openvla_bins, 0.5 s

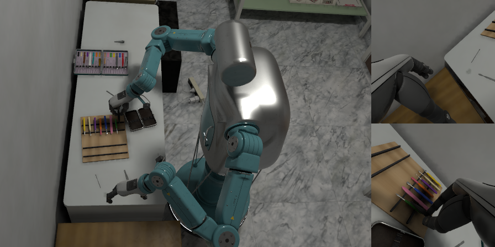R -289 -44 1661, -14 54 83, -98 5 -21, 0, tips 15 36 124, 16 58 125, 7 44 71. L -201 258 1340, -13 56 82, 99 0 15, 96, tips 15 12 123, 21 -106 124, 4 -106 125. Base. Camera 1598, 13 -56 -82

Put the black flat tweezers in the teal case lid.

77 59 167 149 121 138 0 128 128 128 128 128 128 128 128 128 128 128 128 128 128 128 255 128 128 128 128 128 128 128 128 128 128 128 128
